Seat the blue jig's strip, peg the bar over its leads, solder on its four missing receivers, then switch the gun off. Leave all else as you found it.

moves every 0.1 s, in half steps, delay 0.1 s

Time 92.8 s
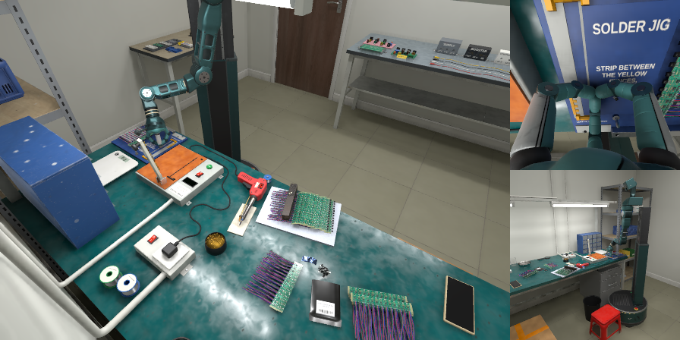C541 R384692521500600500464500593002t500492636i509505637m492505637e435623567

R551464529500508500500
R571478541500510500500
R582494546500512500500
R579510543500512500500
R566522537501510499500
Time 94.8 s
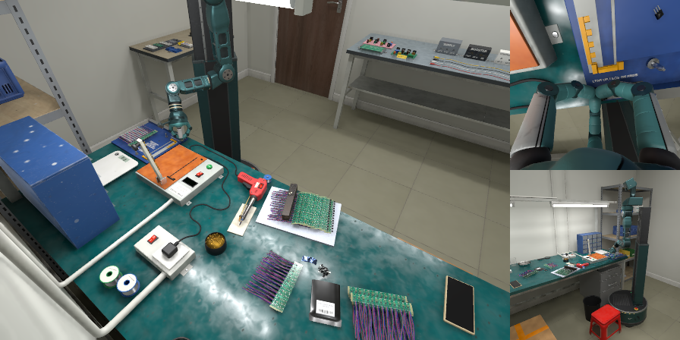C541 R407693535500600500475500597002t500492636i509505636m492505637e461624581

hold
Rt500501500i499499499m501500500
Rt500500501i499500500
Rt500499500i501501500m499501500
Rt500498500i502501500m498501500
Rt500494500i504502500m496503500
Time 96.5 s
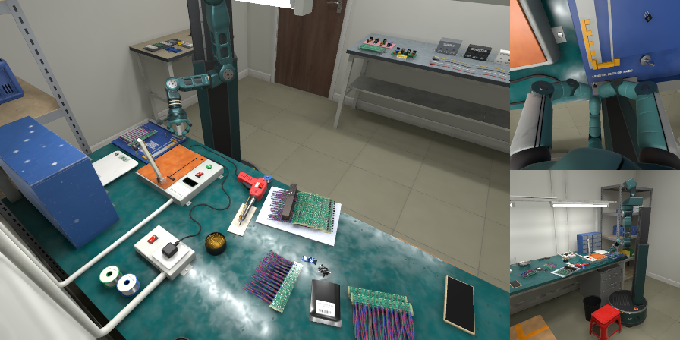C541 R407689535500600500475500597012t500486637i512507637m488507637e461624581

hold
hold
R500496500e501494501
R500482500e501480501
R500468500e501466501
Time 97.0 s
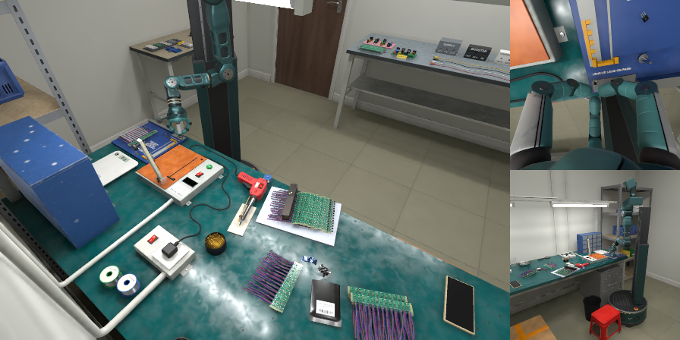C541 R407686535500600500475500597012t500486637i512507637m488507637e461624581

R500464500e501460501
R500470500e501466501
R500484500e501482501
hold
hold
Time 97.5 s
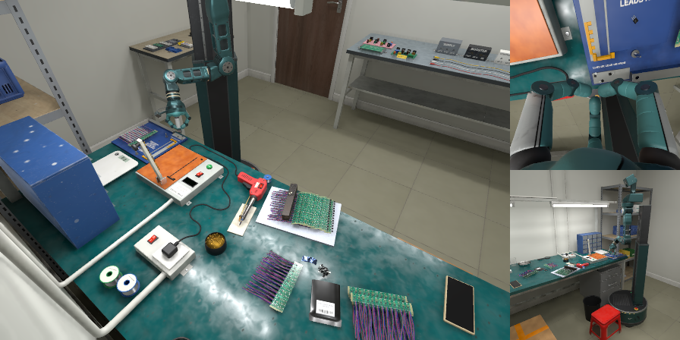C541 R407679535500600500475500597012t500486637i512507637m488507637e461616581

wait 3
R481502497500488500500
R461506492500476500500
R445510489500460500500
R440512490500446500500
R437512490500438500500
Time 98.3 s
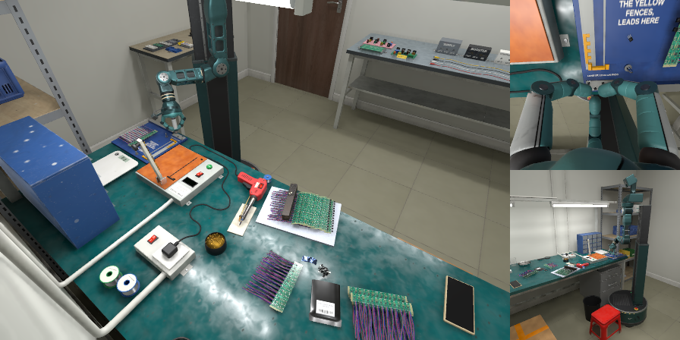C541 R400680533500600500459500591012t500486637i512507637m487507637e452617576

R437512490500438500500
R437512490500442500500
R440514490500448500500
R456520493500462500500
R476522494500480500500
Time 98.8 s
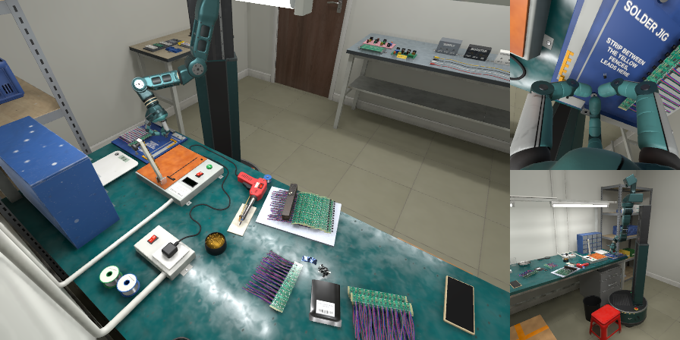C541 R384684531500600500420500560012t500486637i512507637m487507637e427612566

R491514498500492500500
R500504500
hold
hold
hold
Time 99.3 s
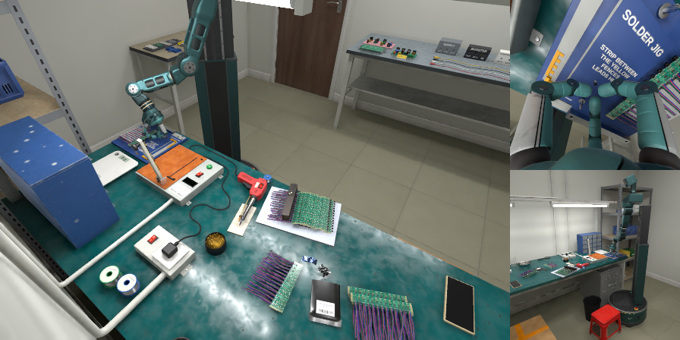C541 R380687530500600500412500548012t500486637i512507637m487507637e422610563

R499514499
R499528499
R499530499
R499526499
R499516499
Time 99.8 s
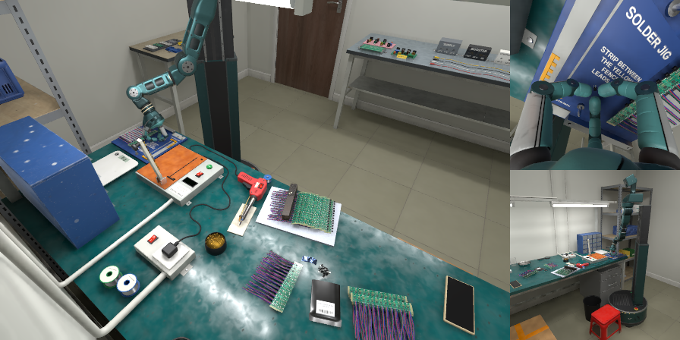C541 R379692530500600500412500548012t500486637i512507637m487507637e420609562

hold
hold
hold
R500500500
R500498500
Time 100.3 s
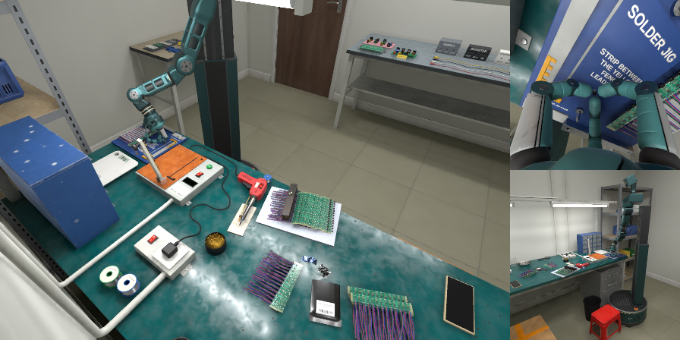C541 R379694529500600500412500548012t500486636i512507636m488507636e418608562

hold
hold
hold
R503498500
hold
R503498500
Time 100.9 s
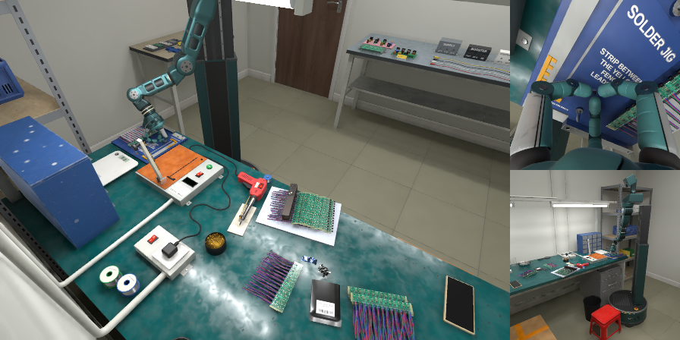C541 R379693529500600500412500548012t500486637i512507636m487507637e419608562

hold
hold
hold
Rt500505500i496498500m505497500
hold
Rt500505500i496497500m505497500
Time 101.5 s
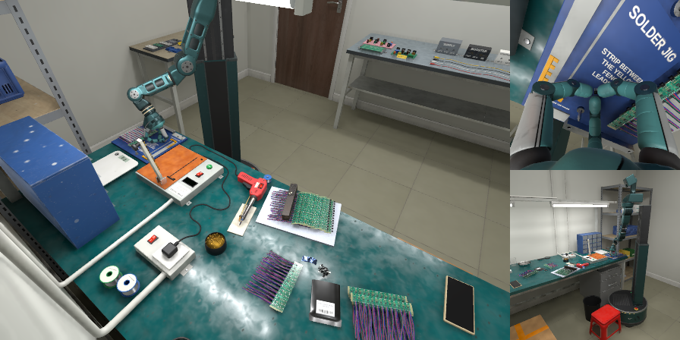C541 R380693529500600500412500548010t500487637i512507637m488507637e419608562

Rt500505500i496497500m505497499
Rt500505500i496497500
Rt500501499i498499499m502499498
Rt500501498i498499497m503498497
hold
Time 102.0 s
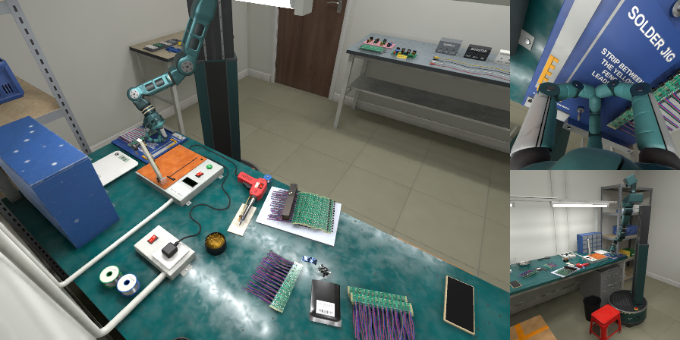C541 R379693529500600500412500548001t500492638i508505638m492505638e419608562

hold
hold
hold
hold
R500482500
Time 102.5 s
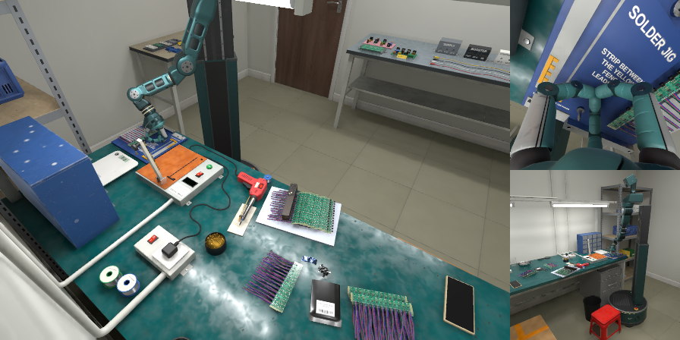C541 R380693529500600500412500548001t500491637i508505637m492504637e419608562

R503466503
R522460517500502500500
R546464533500508500500
R564478546500512500500
R574494552501514499500
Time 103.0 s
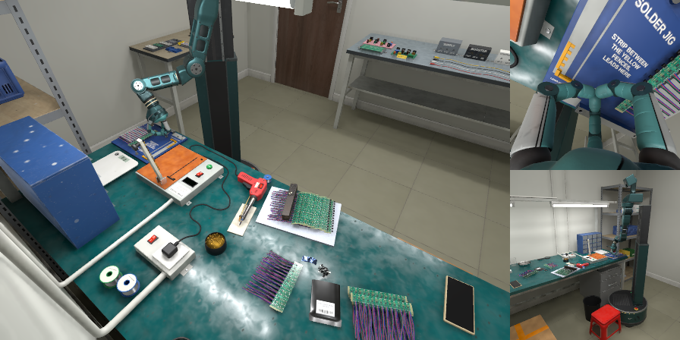C541 R386685534500600499414500551001t500491637i508505637m492504637e428612567

R571512549501512499500
R556524542500510500500
R533532523
R512534508
R501522501
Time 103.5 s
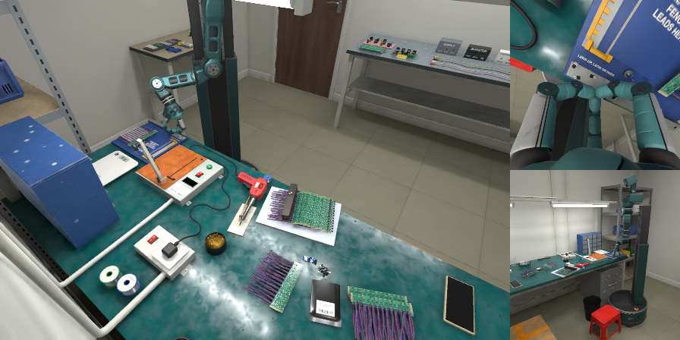C541 R400689544500600499419500558001t500491637i508505637m492504637e446616575

hold
hold
hold
R500506500t500502498m502499498
R499510499
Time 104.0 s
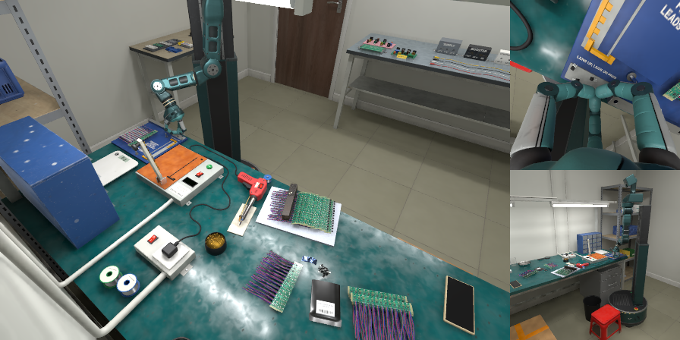C541 R400691545500600500419500558001t500491637i508505637m492504637e446616575

R499508499
hold
hold
R501500501500502500500
hold
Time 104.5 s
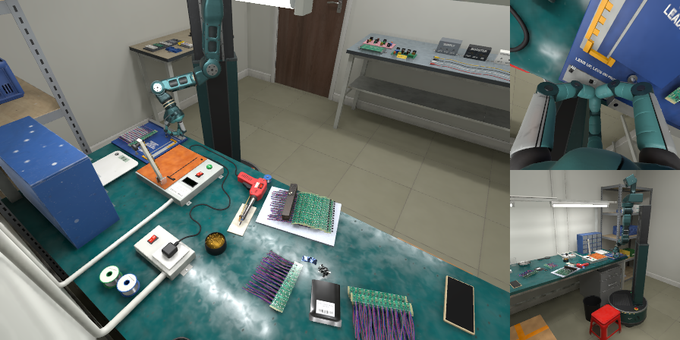C541 R400693544500600500419500558002t500491637i508505637m492504637e445616574

R500500500
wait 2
Rt500501499i499499499m501499499
Rt500499500i499500500m501500500
R500498500i501501500m499501500
Rt500498500i502501500m498501500
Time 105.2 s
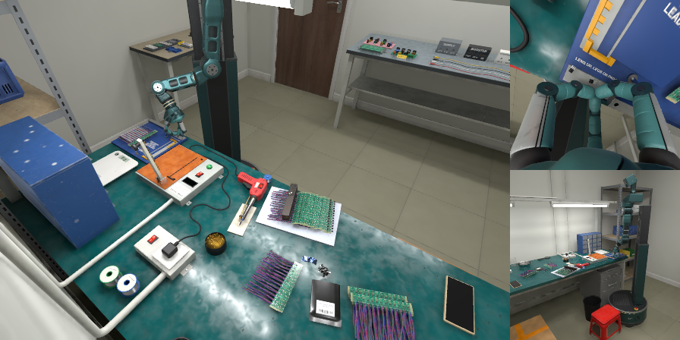C541 R400693545500600500419500559002t500491637i508505637m492504637e446616574

Rt500495500i505503500m495503500
Ri504502500
hold
hold
R500498500
R500496500m500500499
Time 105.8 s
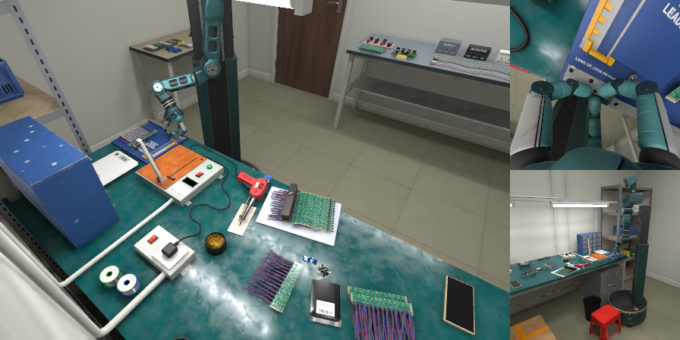C541 R400693545500600500419500559012t500486637i513507637m487507637e446616574

R500488500
R500476500
R500462500
R500452500
R500450500
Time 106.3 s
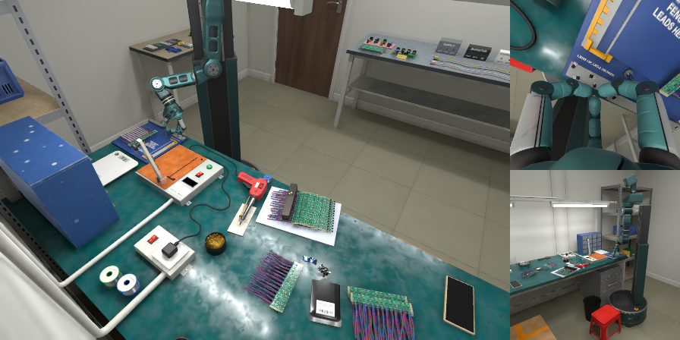C541 R400687544500600500419500559012t500485637i513507637m487507636e447616575

R501460499
R501476499
R501490499501500501500
hold
hold
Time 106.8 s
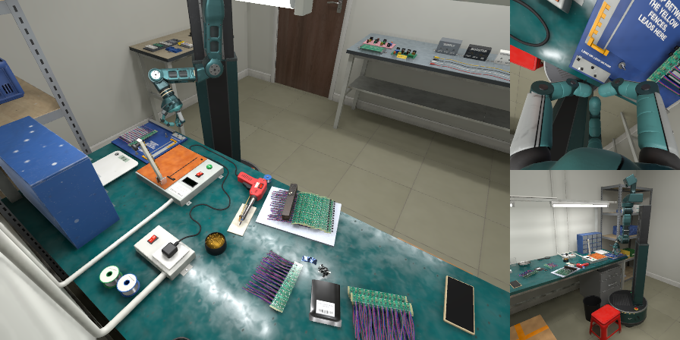C541 R400679544500600500419500559013t500485637i513507637m487507636e448616575

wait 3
Rt500492507i507504507m493504507
Rt500473516i525515517m475515517
Rt500449517i545526517m455526518
Rt500445508i546527508m454527509
Rt500461500i536521499m463521499
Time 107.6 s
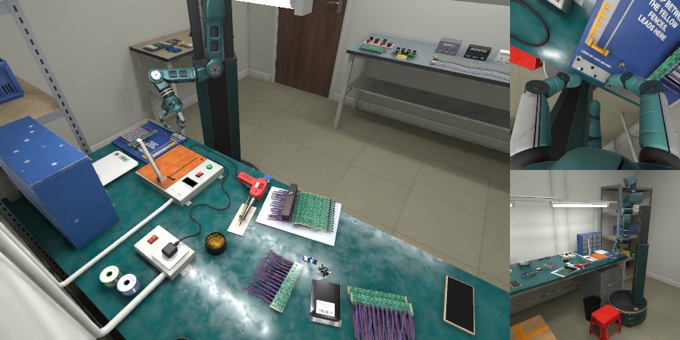C541 R400679544499600500419499559068t500457653i537521653m464521653e448616575

Rt500479497
hold
hold
hold
R480492498499494507500t500506500i498499500m502499500
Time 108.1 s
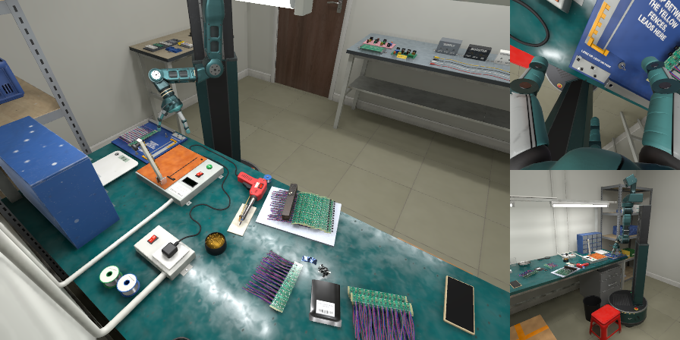C541 R400679544499600500419499559148t500416653i572542653m427542653e448616575

R457486494497486519500i496498500m504498500
R434484490498478530500i496498500m504498500
R421486486501470535500t500503500i496498500m504498500
R413486484502462540500i497498500m503498500
R410488482507456541500t500500499i499500500m501500500
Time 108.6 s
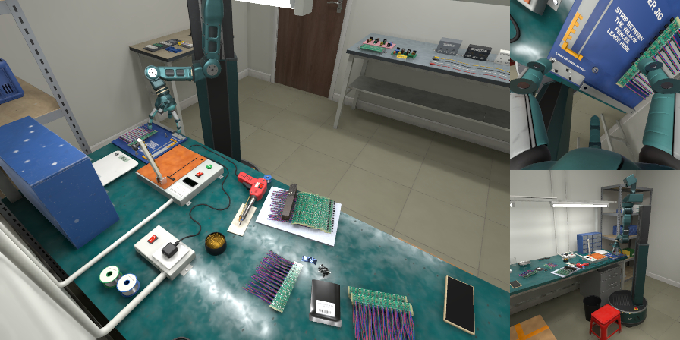C541 R389676543483599498413487548141t500422653i568539653m431540653e445616574

R411486480510448540500t500507502i489493503m511493503
R415486478512444537500t500500499i500500499m501500500
R422488477516440536500t500505501i493496501m507496501
R429490475520436531500t500513501i483490501m517490501
R439492473523436526500t500498500i504502499m496502499
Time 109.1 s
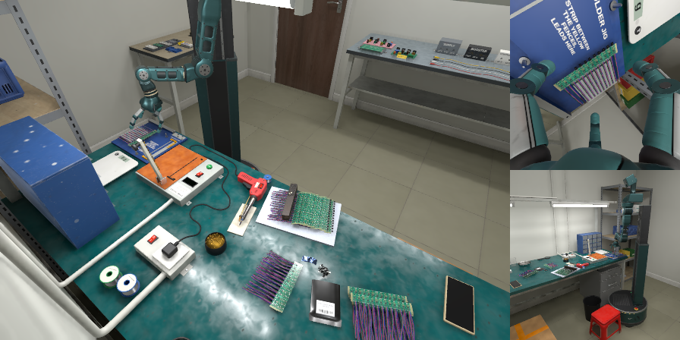C541 R362672536450586487414449497128t500426653i562536654m438536654e436615569

R447494475525436523500m491505498
R457498476529434518500t500491498
R465502477532434512500
R473504479533436508500
R479508484536438505500
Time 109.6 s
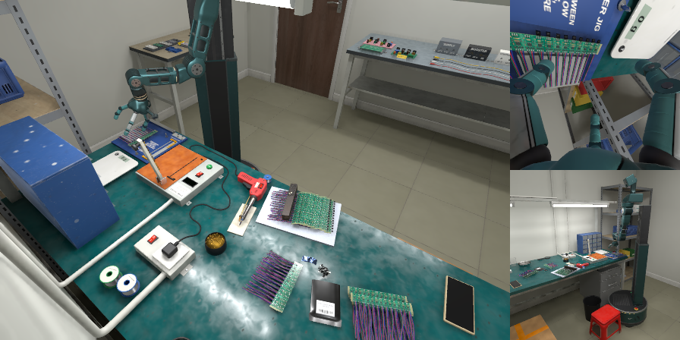C541 R348671529446580474445444438133t500424653i565537653m435537653e428612563

R485510490537438501500
R491512495540438498500
R496514499541440493500
R499514504542442492500
R504514511543444487500
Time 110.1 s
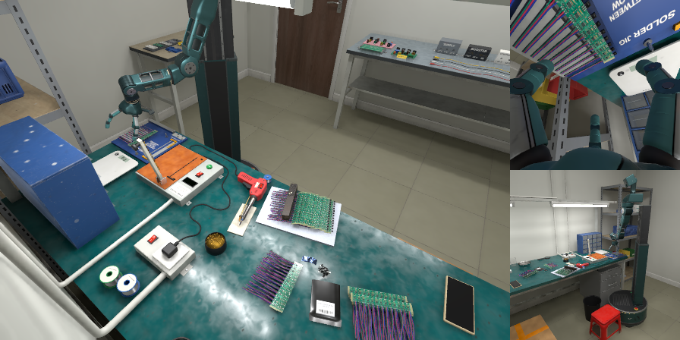C541 R345674526460588476489469405134t500424652i565538653m435538653e421608557

R508516515546446484500
R511516523546446482500
R514516526545450479500
R519518527540460479500
R520518526531472482500
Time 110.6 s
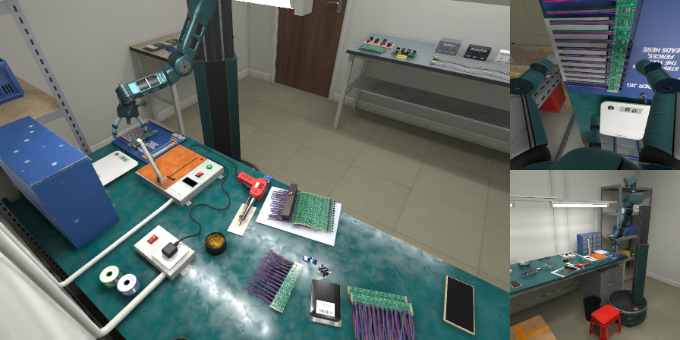C541 R347679532482598503543511411134t500424652i565538653m435538653e417604551

R512510516516486490500
hold
R501500501500500500500
hold
hold
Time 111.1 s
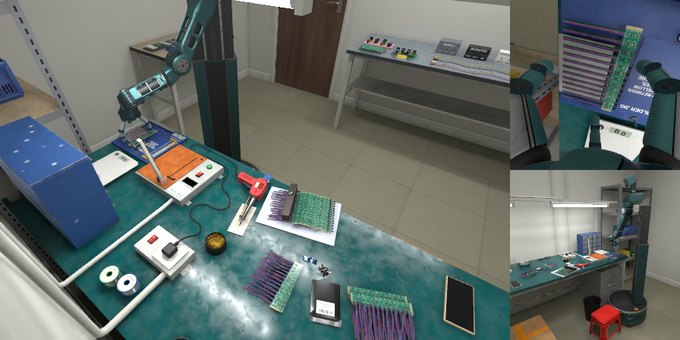C541 R350681536489598516556519420134t500424652i565538653m435538653e415603549

R500500500
R500502500
R501514501
R501526501
R500530500
R500526500
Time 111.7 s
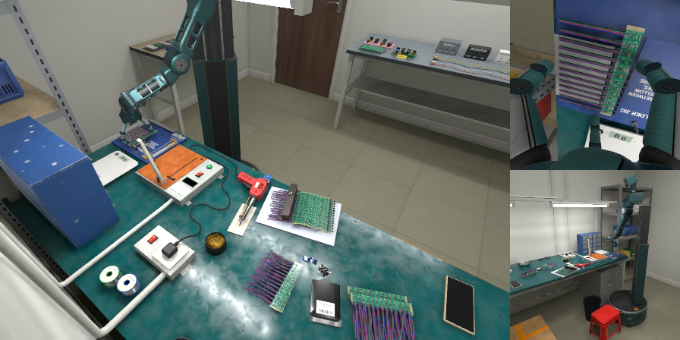C541 R350685536489598516556519419134t500424652i565538653m435538653e414602548

R500516500
hold
hold
Rt500504500i498499500m502499500
Rt500510500i493496500m507496500
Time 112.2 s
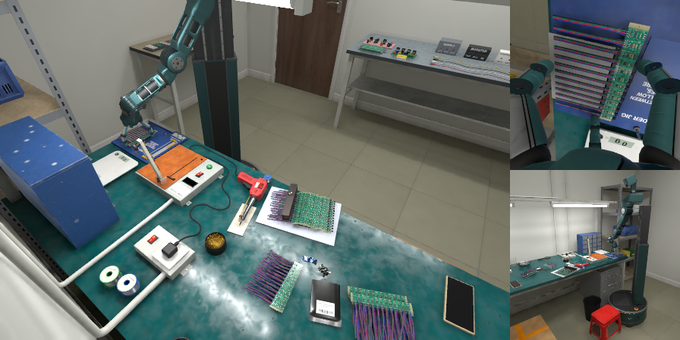C541 R350688536489598516556519419134t500424652i566538652m435538653e411599546

Rt500506500i498499500m501500500
Rt500503501i494496502m505497501
Rt500505501i490494502m509495502
Rt500507501i487492502m512493502
Rt500507501m510494501
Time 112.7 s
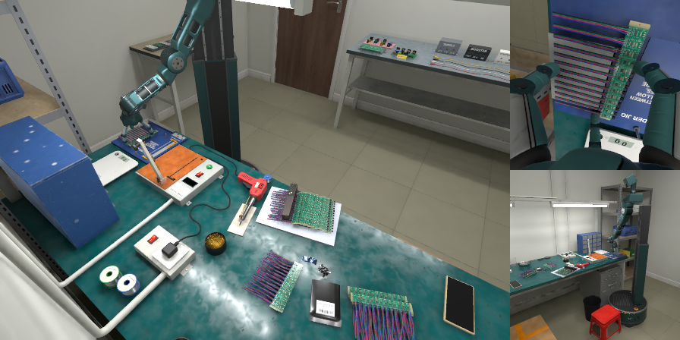C541 R350687536490598516556519419120t500434653i562536653m441534654e411599546

Rt500504500i487493501
Rm510494501
hold
Ri488493502
hold
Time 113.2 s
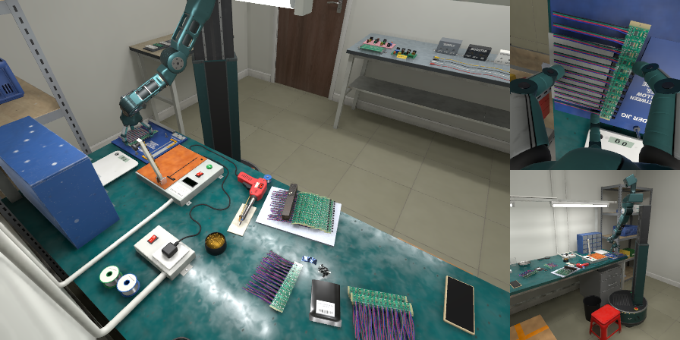C541 R350688536490598516556519419115t500440653i561535653m441534654e411599546

hold
hold
hold
hold
hold
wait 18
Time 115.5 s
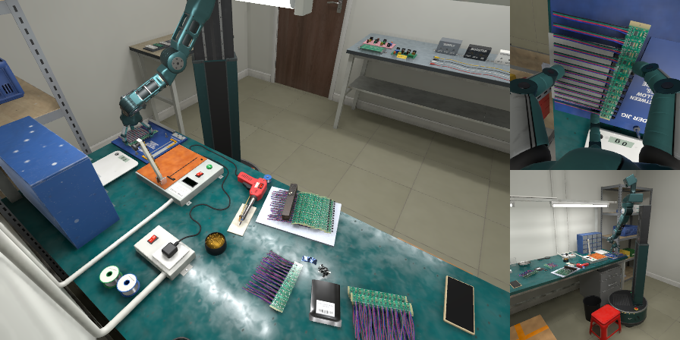C541 R350687536490598516556519419115t500440653i561535653m441534654e411599546

hold
hold
hold
hold
hold
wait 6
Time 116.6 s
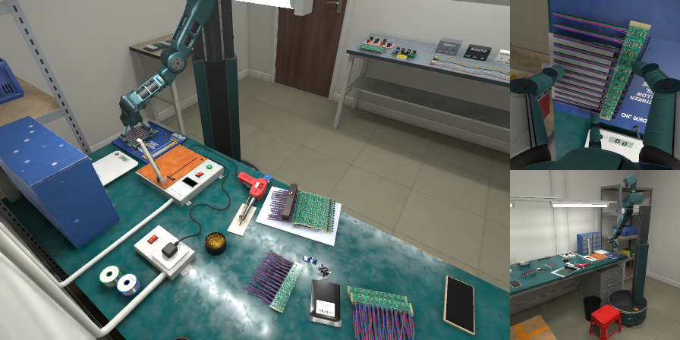C541 R350687536490598516556519419115t500440653i561535653m441534654e411599546

hold
hold
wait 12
R500486500
R505470497
R522466484
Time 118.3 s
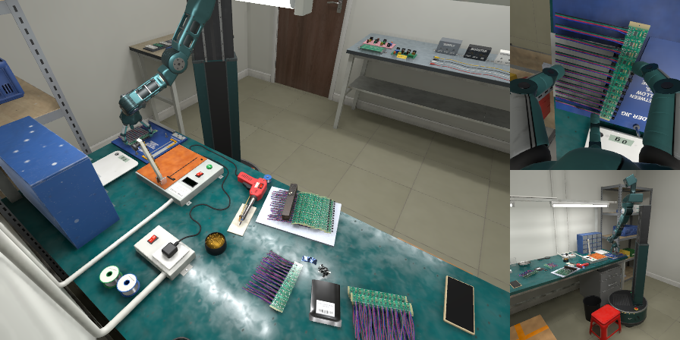C541 R350685536489598516556519419115t500440653i561535653m441534654e412600547

R539472471
R553482458
R559494451
R561500449
R559502451
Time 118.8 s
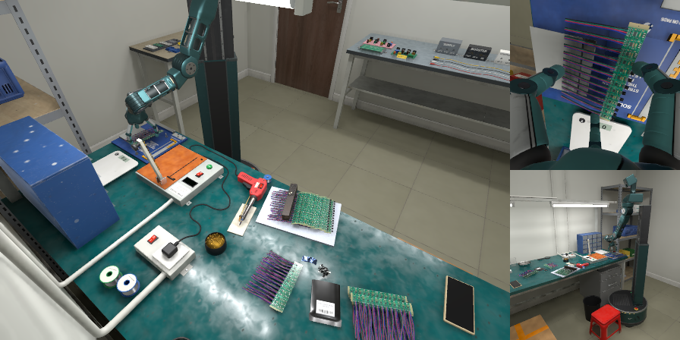C541 R363680526489598516556519419115t500440653i561535653m441534654e423606548

R557504454
R553506458500498500500
R536516471
R518524486
R504518496
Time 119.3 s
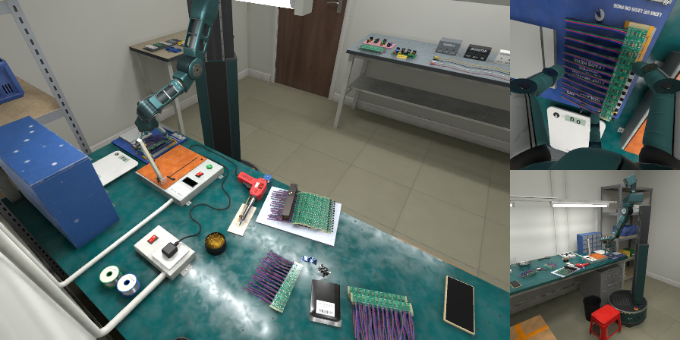C541 R376683516488598516557520420115t500440653i561535653m441534654e428606543

hold
R500500500
hold
hold
hold
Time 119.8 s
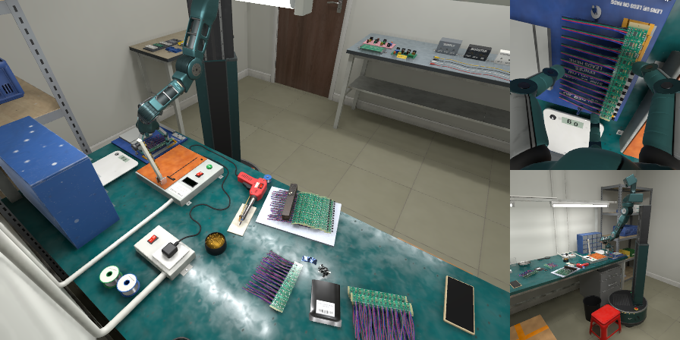C541 R376685516489598516557519420115t500440653i561535653m441534654e428605542

hold
hold
hold
hold
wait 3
R499510499497500500500
